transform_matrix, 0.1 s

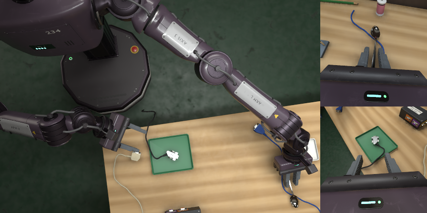R 445 194 99, 40 69 -60, 87 -50 0, 55. L 670 701 15, 80 6 -60, 8 -100 0, 22. Camera 445 273 1025, -11 1 -99, 14 99 -1
right matrix: 0.300 0.867 0.398 0.445 0.521 -0.498 0.693 0.194 0.799 -0.001 -0.602 0.099; gripper: 0.055
left matrix: 0.601 0.081 0.795 0.670 0.048 -0.997 0.065 0.701 0.798 0.000 -0.603 0.015; gripper: 0.022

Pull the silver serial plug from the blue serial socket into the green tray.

right matrix: 0.300 0.867 0.397 0.445 0.521 -0.498 0.693 0.194 0.799 -0.001 -0.602 0.099
left matrix: 0.601 0.081 0.795 0.665 0.048 -0.997 0.066 0.701 0.798 -0.001 -0.603 0.027
